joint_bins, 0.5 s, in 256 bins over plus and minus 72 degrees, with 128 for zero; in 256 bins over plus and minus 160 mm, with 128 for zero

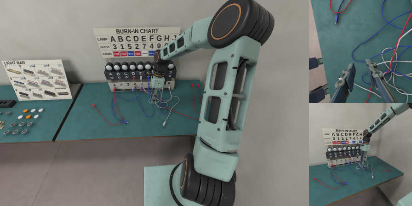R joints 20 38 36 101 -13 51 -74, 506 107 145, -8 18 -98, 100 5 -7, 30. Torso joints 356. Camera -3 130 708, 64 -4 -77, -6 -100 0

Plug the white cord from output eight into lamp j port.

149 140 141 131 123 143 71 55 128
